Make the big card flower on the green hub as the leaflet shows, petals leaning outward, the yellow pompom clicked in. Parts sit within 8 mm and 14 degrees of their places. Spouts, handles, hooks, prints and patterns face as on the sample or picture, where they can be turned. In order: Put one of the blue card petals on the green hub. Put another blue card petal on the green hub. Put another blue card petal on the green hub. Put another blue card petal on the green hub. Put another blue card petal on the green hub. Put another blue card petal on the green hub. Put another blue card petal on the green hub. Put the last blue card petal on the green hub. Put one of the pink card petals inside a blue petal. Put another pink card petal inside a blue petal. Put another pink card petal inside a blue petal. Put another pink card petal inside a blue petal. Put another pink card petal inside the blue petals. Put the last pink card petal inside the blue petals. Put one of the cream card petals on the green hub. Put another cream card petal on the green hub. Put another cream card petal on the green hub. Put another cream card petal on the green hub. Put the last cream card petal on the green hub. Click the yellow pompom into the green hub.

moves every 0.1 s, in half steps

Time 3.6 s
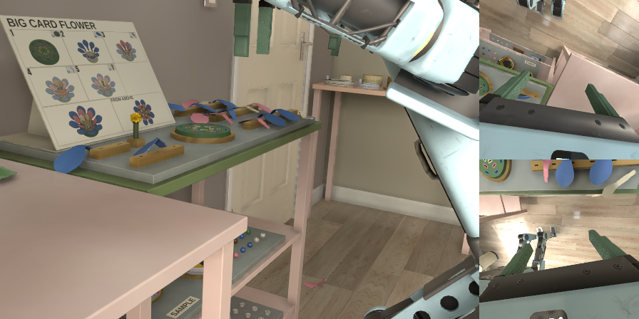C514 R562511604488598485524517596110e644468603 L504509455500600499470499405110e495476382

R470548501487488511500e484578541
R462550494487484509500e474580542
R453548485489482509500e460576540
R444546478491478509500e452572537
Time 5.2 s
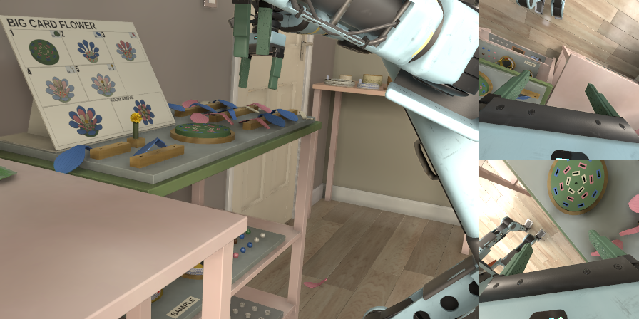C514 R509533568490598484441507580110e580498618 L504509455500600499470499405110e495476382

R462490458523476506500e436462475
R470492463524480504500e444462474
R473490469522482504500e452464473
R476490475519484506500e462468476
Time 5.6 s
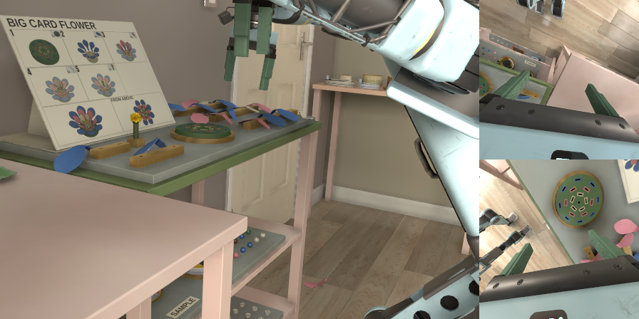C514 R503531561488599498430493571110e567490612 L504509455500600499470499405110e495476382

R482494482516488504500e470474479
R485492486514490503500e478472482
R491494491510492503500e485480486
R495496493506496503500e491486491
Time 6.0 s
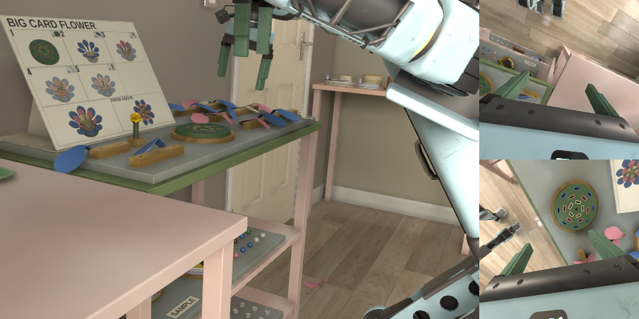C514 R500529557485599508425483564110e562484608 L504509455500600499470499405110e495476382

R496498498
hold
R500502500
hold
hold
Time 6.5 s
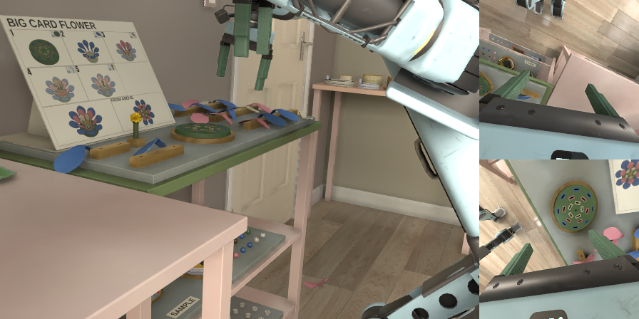C514 R499529557484598508425483564110e562483607 L504509455500600499470499405110e495476382

B502499499
B506494496
B512487492
B519481488
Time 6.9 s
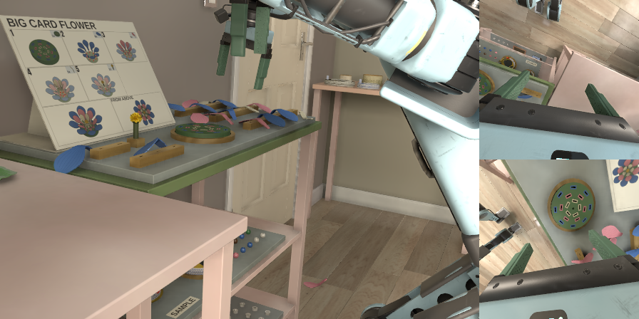C514 R499529561484598509426482564110e562483611 L502509458500600499469499405110e492476386

B525476484
B529471481
B531468479
B533466478
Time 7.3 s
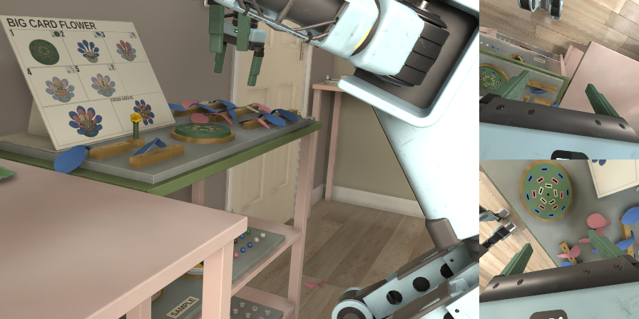C514 R496529579485598509429483568110e562483628 L495509477500600499464499407110e480476408

B535465477
B534465477
B533467478
B530470480
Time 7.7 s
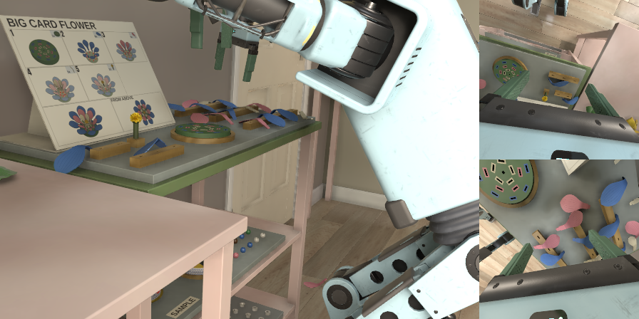C514 R494529609486598510434483573110e563483650 L485509507500600499457499410110e466476436

B525474483
B520479486
B515485490
B508492495
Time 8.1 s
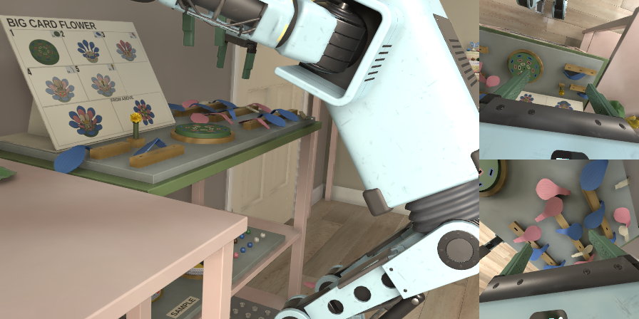C514 R495529626486598511438483576110e565483664 L481509524500600499453499412110e459476454

hold
hold
hold
hold
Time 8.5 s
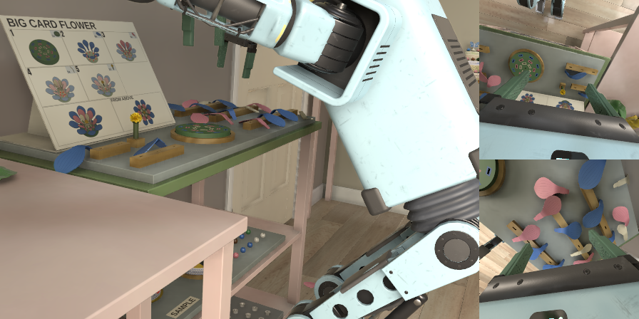C514 R495529626486598511438483576110e565483664 L481509524500600499453499412110e458476455

hold
L496504498502494498466
L490508495506488497500
L485512490511482495500
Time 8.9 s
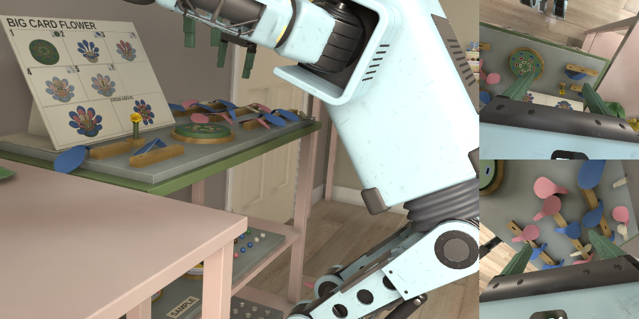C514 R495529627486598511438483576110e565483665 L480510524501600501457501410087e459477453

L479516488511478493500
L472522483513476491500
L464528480515472491500
L458532476515470489500
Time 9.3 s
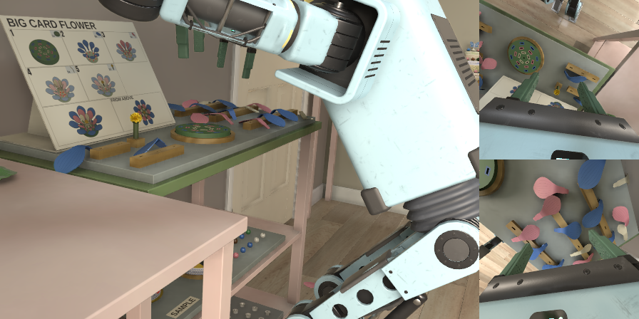C514 R495529627486598511438483576110e565483665 L474515521506599512475513404076e461484442

L456532473513470487500
L454532473514470485500
L454532473514470485500
L454532473514470485500
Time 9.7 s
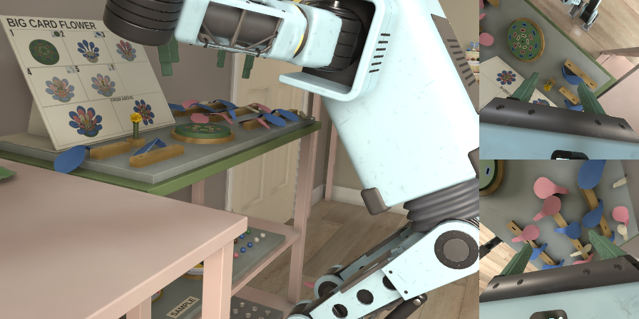C514 R495529627486598511438483576110e565483665 L464522515513596524499524403076e467492429

L454532473514470485500
L454532473512470483500
L454532473512472481500
L454532473512472481500
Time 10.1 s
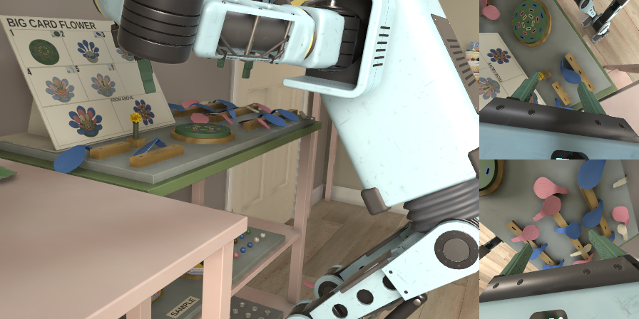C514 R495529627486598511438483576110e565483665 L454529510518591536524532408076e473497421

L454532473510472481500
L456532473510472479500
L456532473510474479500
L454532473510474479500
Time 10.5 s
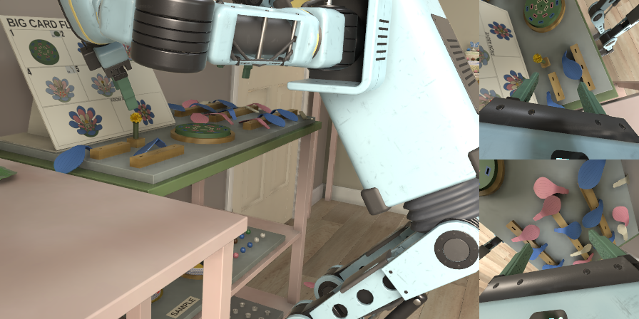C514 R495529627486598511438483576110e565483665 L444536504524585548548532418076e477500416

L454534473510474477500
L456534473508476477500
L454534473509476475500
L454536473509476475500e493504505
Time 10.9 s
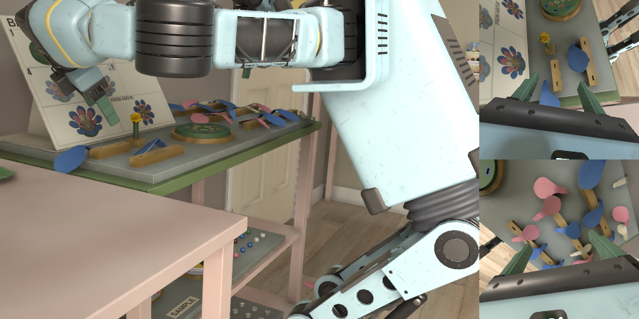C514 R495529627486598511438483576110e565483665 L434544498529576558568527432076e478503416

L454538473507478475500
L456536473507478475500
L458538474507480473500
L462534476507482475500
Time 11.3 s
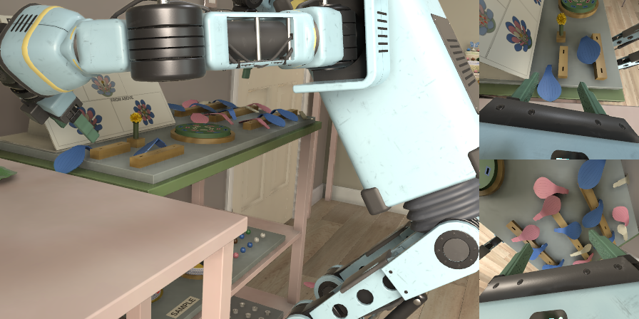C514 R495529627486598511438483576110e565483665 L425552492533566567583514446076e474505420

L468532481506484479500
L473528485504486480500
L479524488504488482500
L485520490504490484500
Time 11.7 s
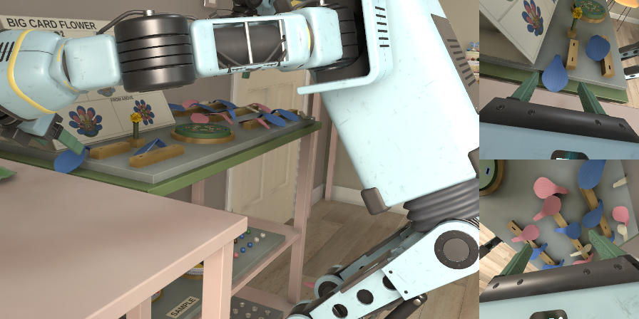C514 R495529627486598511438483576110e565483665 L419558489535558573589503455076e471509424

L489516493501492488500
L490514495501494490500
L494510497501496492500
hold
